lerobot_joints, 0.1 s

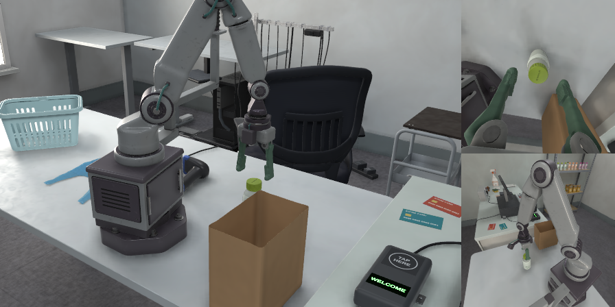R joints -28 24 138 0 18 -48, 258 137 172, -1 -1 -100, 97 -23 -1, 72. Camera 618 -921 699, -34 85 -40, 92 38 1
{"j1.pos": -28.1, "j2.pos": 24.2, "j3.pos": 138.0, "j4.pos": -0.2, "j5.pos": 18.4, "j6.pos": -48.3, "grip.pos": 72}

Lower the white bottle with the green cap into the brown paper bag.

{"j1.pos": -27.9, "j2.pos": 27.8, "j3.pos": 138.4, "j4.pos": -0.3, "j5.pos": 14.4, "j6.pos": -48.3, "grip.pos": 72}
